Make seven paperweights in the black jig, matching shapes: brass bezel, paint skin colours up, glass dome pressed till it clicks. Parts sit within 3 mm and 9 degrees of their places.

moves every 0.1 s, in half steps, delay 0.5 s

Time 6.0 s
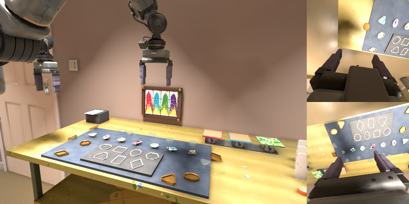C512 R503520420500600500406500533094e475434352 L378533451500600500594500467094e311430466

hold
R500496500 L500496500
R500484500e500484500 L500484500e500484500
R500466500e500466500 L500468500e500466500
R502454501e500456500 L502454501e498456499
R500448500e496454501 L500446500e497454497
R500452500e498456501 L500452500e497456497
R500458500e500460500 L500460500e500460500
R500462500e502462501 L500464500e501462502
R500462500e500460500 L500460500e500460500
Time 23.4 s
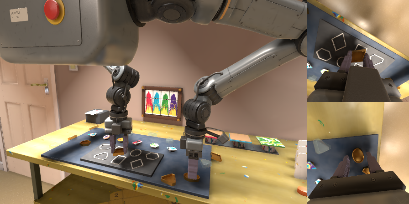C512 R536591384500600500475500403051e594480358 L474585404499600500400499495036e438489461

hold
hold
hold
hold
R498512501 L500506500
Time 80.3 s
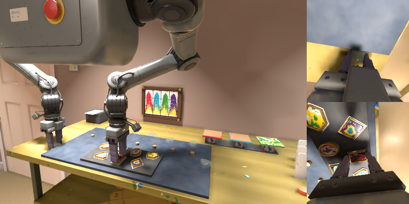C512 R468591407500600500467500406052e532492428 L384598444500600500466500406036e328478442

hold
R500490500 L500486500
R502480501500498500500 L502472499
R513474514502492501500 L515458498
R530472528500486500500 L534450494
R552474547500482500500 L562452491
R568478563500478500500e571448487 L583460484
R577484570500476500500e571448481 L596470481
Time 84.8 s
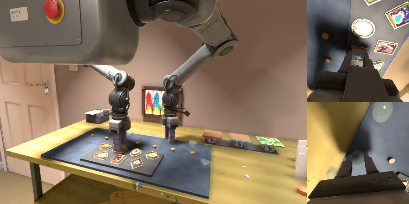C512 R523595460500600500533500406037e562478418 L466591428500600500467500406036e413491471

L500504500
L500508500
L500508500
L500506500500500500510
L500502500500500500509
hold
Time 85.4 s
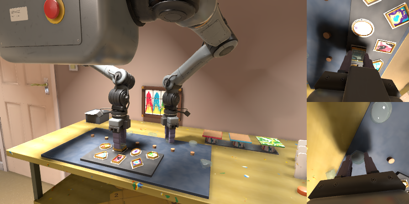C512 R523595459500600500533500406037e562478418 L466589428500600500467500406036e414490471

hold
hold
hold
hold
hold
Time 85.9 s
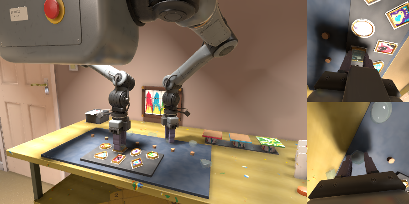C512 R523595459500600500533500406037e562478418 L466591428500600500467500406036e414491470

R500486500 L500488500
R501470498 L501472504500500500517
R495458486500496500500 L502460523e493466513
R485454469500490500500 L501454544500498500500e483456516
R473458445500484500500 L504460571500496500500
R462468424500482500500 L506472595500494500500
R456480414500482500500e513486491 L507484607500494500500
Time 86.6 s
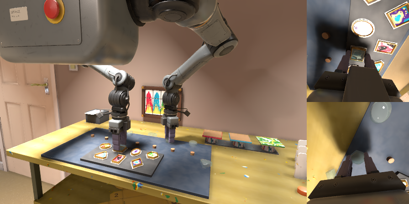C512 R523593459500600500533500406037e563476418 L466589428500600500467500406045e413489471

R456488414498482501500e507492496 L507494607500496500500
R457498412498482501500e500504500 L507504607500496500500
R457504412500482500500e493514504 L508516605500494500500
R458512417500482500500e487520509 L507528599500494500500
R464520425498482499500e480526513 L505538586502494501500
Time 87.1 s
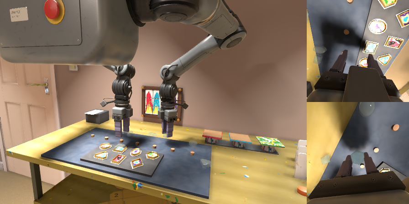C512 R516582445500600501544501410037e568470414 L467579447500600500470500405062e406479475

R475524446498484499500 L502540554502496499500
R485522469500488500500 L502536525
R493512488 L500520508500498500500
R499504498500498500500 L502506501
hold
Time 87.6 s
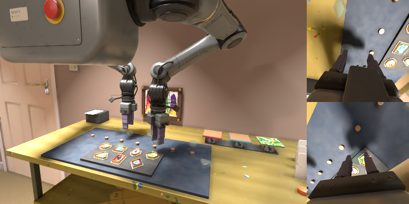C512 R506583424500600501558501418037e567472415 L469582473500600499474499403062e404478475

hold
hold
hold
R499506502 L500516500502502501500
R500514500 L502530499500504500500
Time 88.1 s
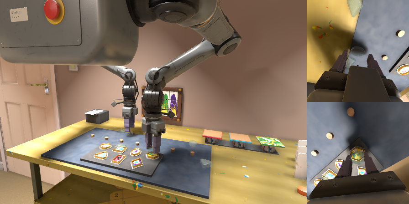C512 R502587416500600500565500424037e564477417 L469589481500600499477499403062e406482474

R501516498 L501530496
R500514500 L500520500500502500460
R499514502 L500510500502500501460
R500516500e504522491 L500502500500500500460
R500520500e508530486 L500500500500500500460
R500526500e505530487 L499500502500500500490
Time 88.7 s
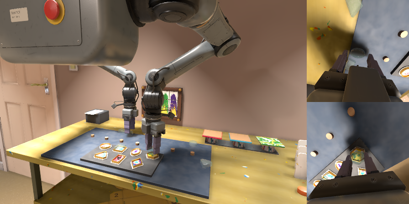C512 R502589416500600500565500424037e563479417 L470593480500600499475499403062e408484473

Re503526490 L498500499500500500490
L498500499500500500490
R500516500
R502504501
R502496501
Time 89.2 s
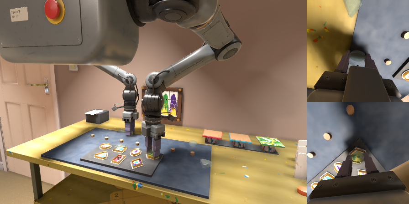C512 R502591416500600500565500424037e564481415 L470595480500600500475500403047e408485473

R502488501 L498500499
R500488500
hold
hold
hold
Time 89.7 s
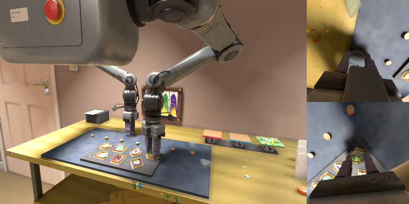C512 R502591416500600500565500424037e565483414 L470595480500600500475500403046e408485473

R500504500
R500508500
R500508500
R500506500500500500510
R500502500500500500509
